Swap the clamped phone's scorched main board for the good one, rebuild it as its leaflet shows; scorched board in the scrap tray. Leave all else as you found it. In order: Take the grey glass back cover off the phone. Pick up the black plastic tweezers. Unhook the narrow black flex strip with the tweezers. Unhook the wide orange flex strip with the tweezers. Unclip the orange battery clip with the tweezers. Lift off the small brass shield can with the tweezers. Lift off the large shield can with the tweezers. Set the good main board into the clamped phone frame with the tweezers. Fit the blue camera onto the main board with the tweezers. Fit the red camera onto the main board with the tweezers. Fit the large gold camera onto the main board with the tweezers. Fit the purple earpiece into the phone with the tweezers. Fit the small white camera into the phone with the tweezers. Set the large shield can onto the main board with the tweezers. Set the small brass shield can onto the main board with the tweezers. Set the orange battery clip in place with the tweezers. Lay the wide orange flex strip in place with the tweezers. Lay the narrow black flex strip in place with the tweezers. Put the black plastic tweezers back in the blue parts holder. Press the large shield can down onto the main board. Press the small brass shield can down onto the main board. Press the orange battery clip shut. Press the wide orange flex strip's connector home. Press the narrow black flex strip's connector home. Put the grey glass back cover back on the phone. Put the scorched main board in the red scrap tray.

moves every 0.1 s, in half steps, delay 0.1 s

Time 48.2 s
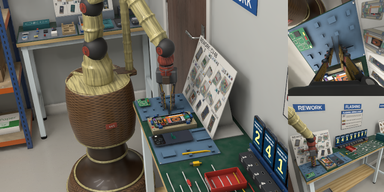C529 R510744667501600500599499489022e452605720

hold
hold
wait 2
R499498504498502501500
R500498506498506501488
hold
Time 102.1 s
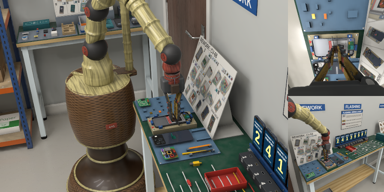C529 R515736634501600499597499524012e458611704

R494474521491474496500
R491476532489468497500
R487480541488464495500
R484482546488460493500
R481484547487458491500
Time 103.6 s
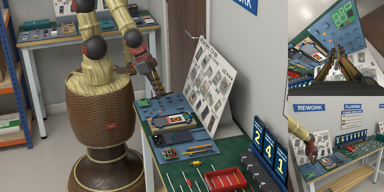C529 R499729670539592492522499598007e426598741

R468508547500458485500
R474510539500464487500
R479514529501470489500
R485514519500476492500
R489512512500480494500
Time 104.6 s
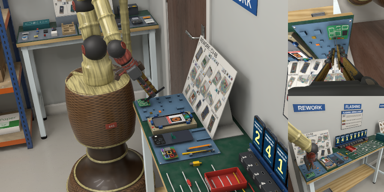C529 R492735680551586509485499599007e425602741

hold
R498496501
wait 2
R498500501
R499504498498500501500
R499504498
R498502501
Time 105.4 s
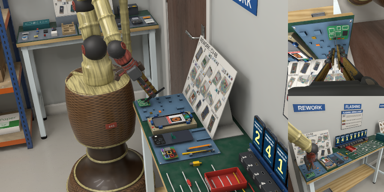C529 R492735680551586508485500599007e425602741

hold
hold
R499498502500500500497
hold
hold
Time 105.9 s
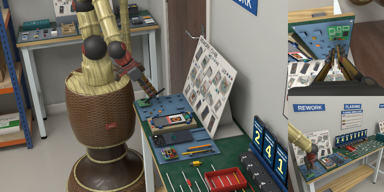C529 R492736680551586508485500599007e425603741

hold
hold
hold
hold
R496496501500500500508
hold
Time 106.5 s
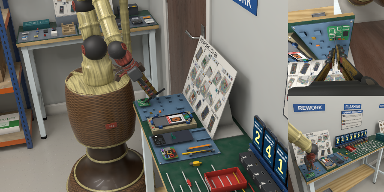C529 R492736680551586508485500599004e425603740

hold
R498498501
hold
hold
hold
R498492501
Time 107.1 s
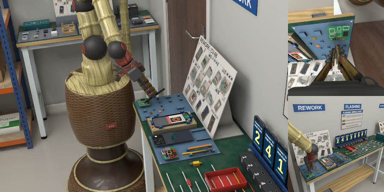C529 R492736680550586508485500599005e425603740

R498486501
R501476496
R504466486
R511468466
R519476444498498499500
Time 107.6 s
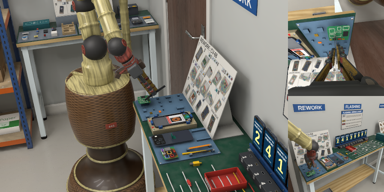C529 R493731677550586508485500599005e424602742

R528484425498496499500
R531490414496498499500
R532496411496498499500
R530496412495498497500
R530496412495498497500
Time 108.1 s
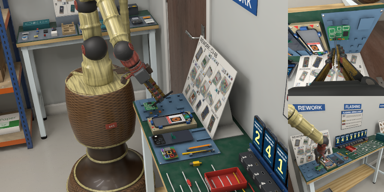C529 R502729656550586508482501598005e432604727

R530494416493500498500
R526496426
R522496439496500499500
R517498451
R512500463498500499500
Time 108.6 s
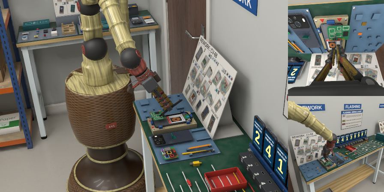C529 R509729635551586506480505598005e438609711

R505504480498500499500
R500504494
R498500501498500499500
hold
hold
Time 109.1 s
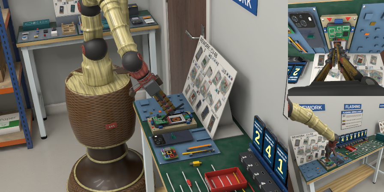C529 R511730631551586505480506598005e440611707

hold
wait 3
R501500502
R501506502
R500506500
R498504501
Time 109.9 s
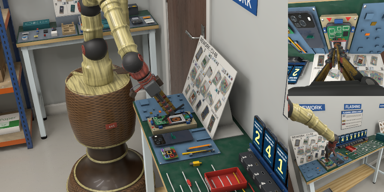C529 R511731632551586505480506598005e441611706

R494500502
R491498505
R492500502504500501500
R498504499509500504500
R499506496509500504500
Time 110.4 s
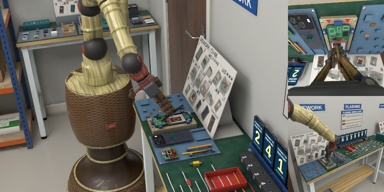C529 R510732632551586507480504598005e441612705

R501502498504500501500
R498498501502500499500
R499496502500500500510
R498496501500500500509
hold
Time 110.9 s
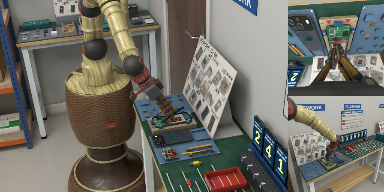C529 R511734631549586510480500598005e442613702

hold
hold
hold
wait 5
R498490501
R498484499
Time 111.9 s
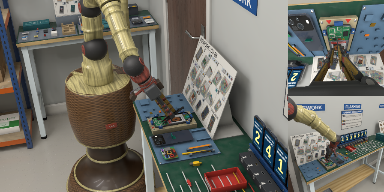C529 R511734631549586510480500598014e442613702

R500482485
R501482468499500504500
R505490446500502508500
R508496429498502509500
R508502414499502511500
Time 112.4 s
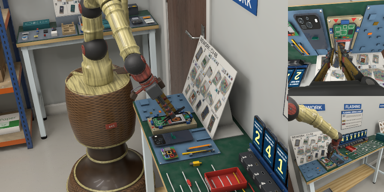C529 R512730624547588510480500598014e443614699

R508500406497502511500
R509500404497502511500
R509500404497502511500
R509502404497504511500
R508502408497504511500
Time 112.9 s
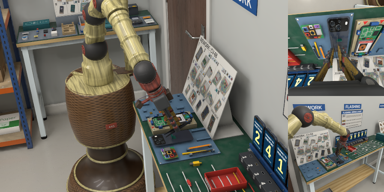C529 R515731599537593509482498598014e451625681

R507504419496502509500
R506508434496502507500
R503514453497502505500
R501516468497502503500
R499514484
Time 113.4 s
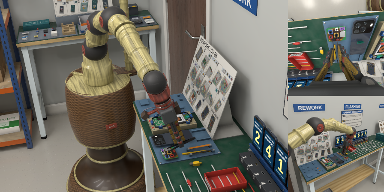C529 R517734578529596507484497599014e457640667

R501506496498500501500
R498500501
hold
hold
hold
